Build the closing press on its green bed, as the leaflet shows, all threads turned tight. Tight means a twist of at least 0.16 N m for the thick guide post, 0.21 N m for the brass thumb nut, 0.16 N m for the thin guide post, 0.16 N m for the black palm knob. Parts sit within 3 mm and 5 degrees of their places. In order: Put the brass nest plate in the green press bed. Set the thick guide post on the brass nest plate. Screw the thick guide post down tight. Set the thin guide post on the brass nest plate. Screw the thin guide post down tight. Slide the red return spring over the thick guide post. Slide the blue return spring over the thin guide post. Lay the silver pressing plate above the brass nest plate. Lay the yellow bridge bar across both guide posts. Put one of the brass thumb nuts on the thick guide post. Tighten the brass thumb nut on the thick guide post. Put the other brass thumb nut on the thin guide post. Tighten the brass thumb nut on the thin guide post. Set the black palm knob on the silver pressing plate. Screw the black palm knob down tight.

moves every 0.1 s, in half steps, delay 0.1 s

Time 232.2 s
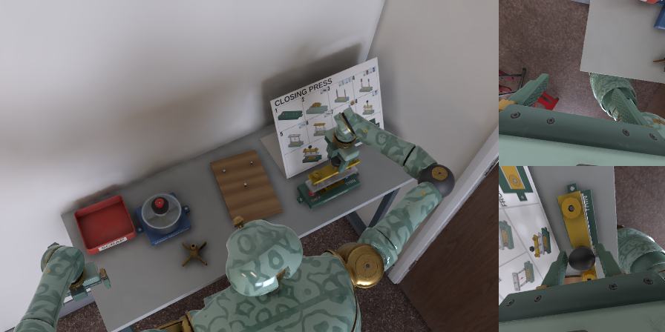C558 R582852472501600500566499425051e633791421 L405834359500600500591500542110e413750293

R501498498500392500500
R501500498500392500500
R500500500498400499500
R500498500498438499500
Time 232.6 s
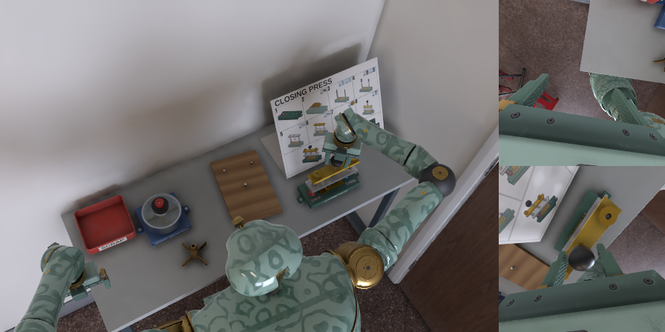C558 R582852472501600500600499496051e633790421 L405834359500600501591500542110e413750293

hold
R501500498500498500500
hold
hold
hold
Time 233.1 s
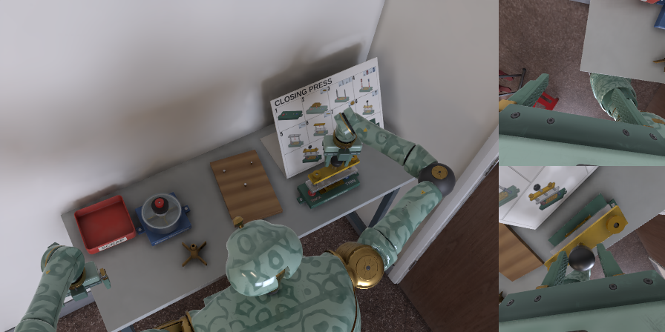C558 R582852472501600500600499505051e633790421 L405834359500600500591500542110e413750293

R500498500500500500460
R500498500500500500460
R500498500500500500460
R500498500502500501490
R501498498502526501490
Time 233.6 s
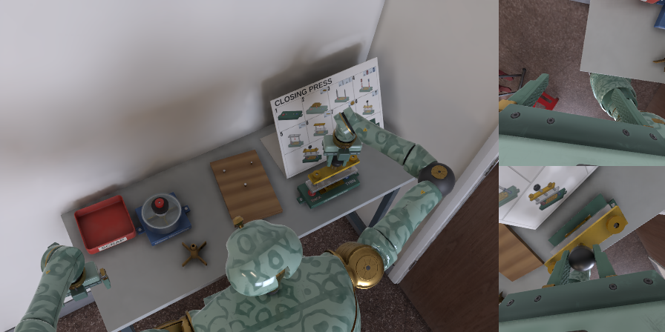C558 R582852472501600500600499505038e633790421 L405834359500600500591500542110e413750293

R500498500500574500490
R500500500500606500500e500502500
R501500498502616501500
R501500498502616501500
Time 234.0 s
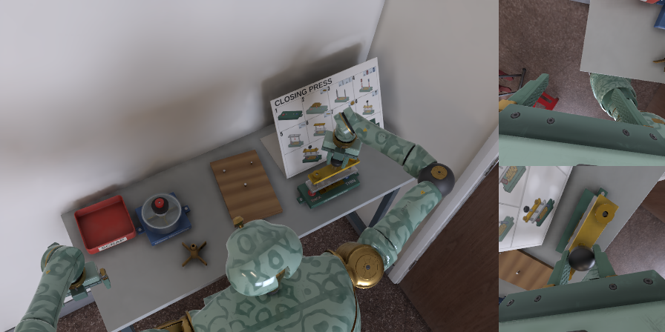C558 R582852472501600500586499448038e633791421 L405834359500600501591500542110e413750293

R500500500500616500500
R500500500500618500500e498502499
R498498499500616500500
R498498499500616500500
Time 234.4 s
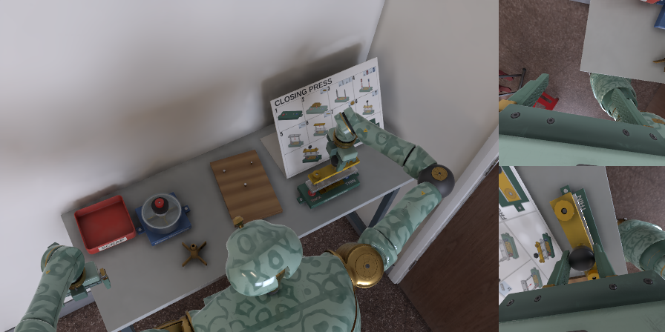C558 R582852472501600500513499401038e633792422 L405834359500600500591500542110e413750293

R500498500502618501500
R500498500502616501500
R501498498500616500500
R500498500500618500500e501498503
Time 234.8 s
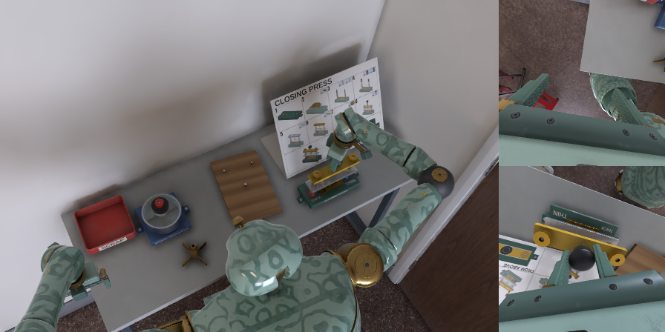C558 R582852472500600500432500427038e634793421 L405834359500600500591500542110e413750293

R500498500501618498500
R500498500501616498500
R501500498500616500500
R500500500500616500500
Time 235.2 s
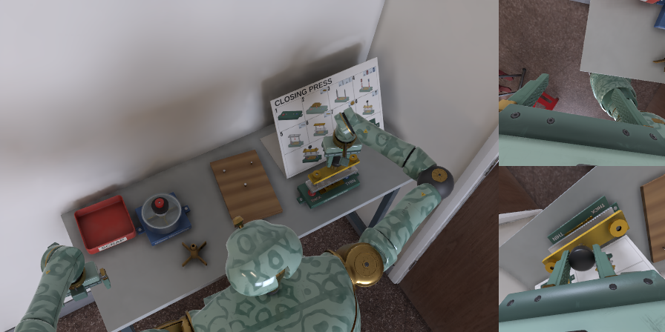C558 R582852472500600500400500508038e634794421 L405834359500600500591500542110e413750293

R500500500501616498500
R500498500500618500500
R501500498500618500500e499500502
R501500498500616500500
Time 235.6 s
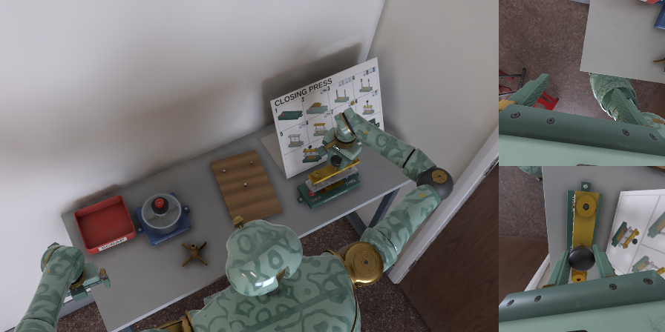C558 R582852472501600500435500576038e634795422 L405834359500600500591500542110e413750293

R501498498500616500500
R500498500500616500500
R500498500500618500500
R500498500500618500500
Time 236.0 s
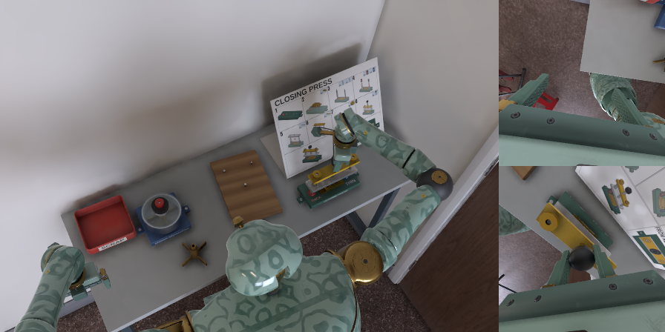C558 R582852472501600500529499596038e634797422 L405834359500600500591500542110e413750293

R501498498500616500500e499498502
R501498498500590500500
R501498498500542500500
R501498498500510500500
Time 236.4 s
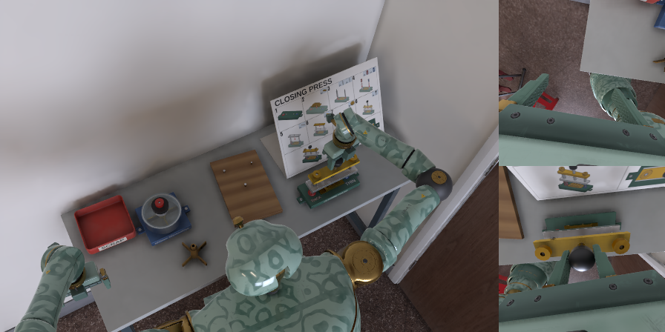C558 R582852472501600500585499552038e634797422 L405834359500600500591500542110e413750293

hold
hold
R500498500500500500513
hold
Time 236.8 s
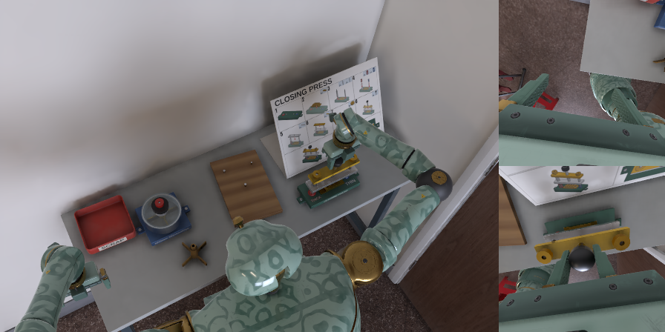C558 R582852472501600500586499551044e634797422 L405834359500600500591500542110e413750293

hold
hold
R501500498500474500500
R501500498500428500500
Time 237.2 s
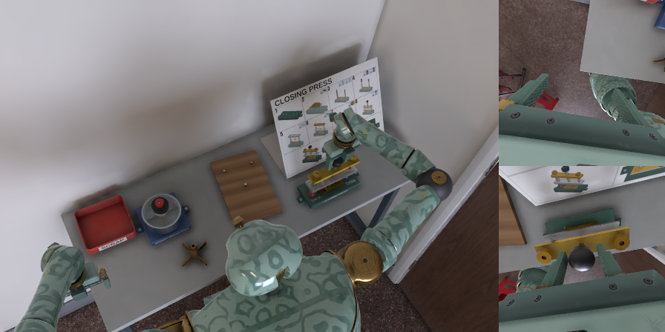C558 R582852472501600500585499553051e634797422 L405834359500600500591500542110e413750293

R500500500500396500500
R500500500500386500500
R500498500500386500500
R500498500500386500500e500490500
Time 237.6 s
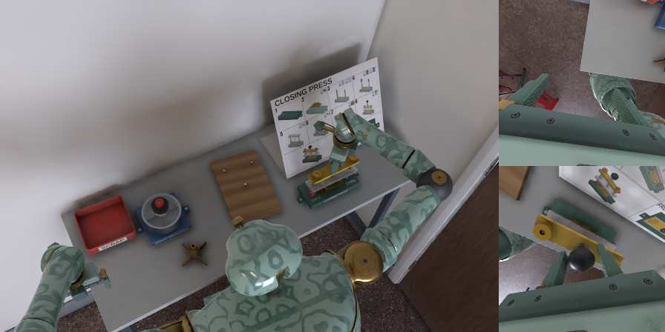C558 R582852472501600500513500599051e634796422 L405834359500600500591500542110e413750293

R499498497500386500500
R499498497500386500500
R500500500500386500500
R502500501500386500500
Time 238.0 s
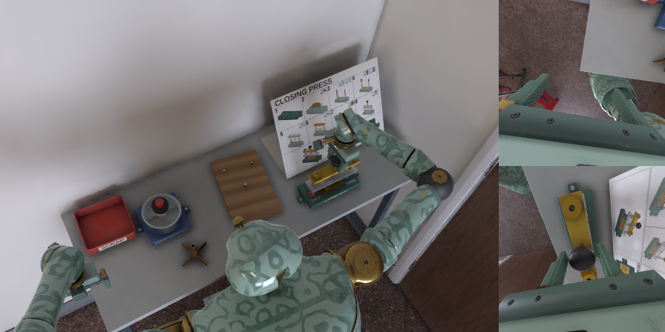C558 R582852472501600500441500581051e634795421 L405834359500600501591500542110e413750293

R500498500500386500500
R501498498500386500500e499490502
R501500498500412500500
R500500500500458500500
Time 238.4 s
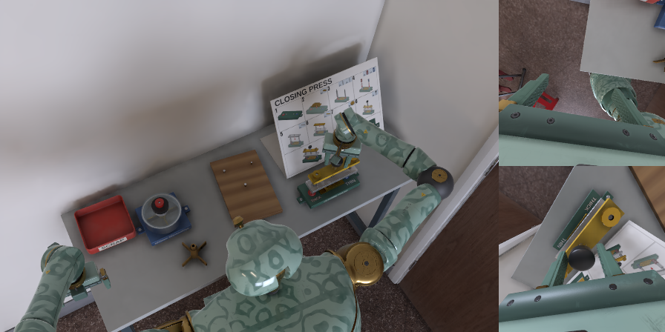C558 R582852472501600500400501503051e634794422 L405834359500600501591500542110e413750293

R500498500
hold
hold
R501500498500500500483
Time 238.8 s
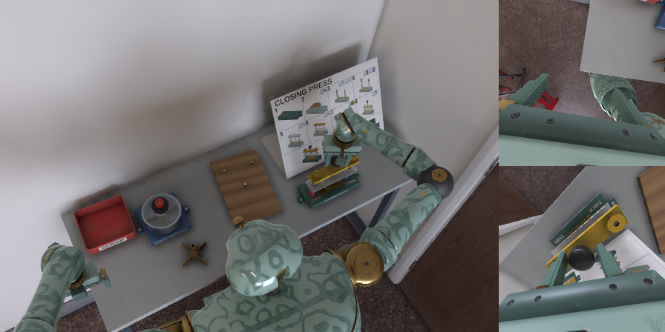C558 R582852472501600500400501498051e633794422 L405834359500600500591500542110e413750293

hold
hold
hold
R500500500500524500500
R500500500500566500500
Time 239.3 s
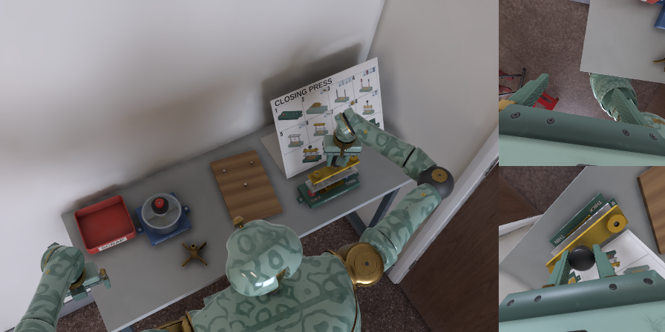C558 R582852472501600500400501501039e634794422 L405834359500600501591500542110e413750293

R500500500500594500500
R500500500500602500500
R500500500500602500500
R500500500500602500500
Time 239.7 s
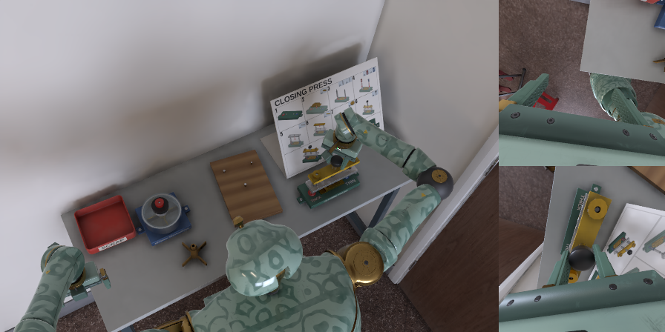C558 R582852472501600500418501557039e634795422 L405834359500600501591500542110e413750293

R500500500500602500500e503496499
R501500498502604501500
R500500500500598500500
R500500500500588500500
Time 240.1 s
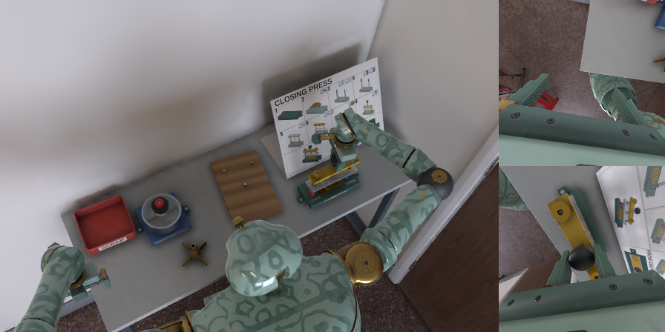C558 R582852472500600500482500598039e634795421 L405834359500600500591500542110e413750293

R500500500500572500500
R500500500500554500500
R500500500500540500500
R501500498500532500500
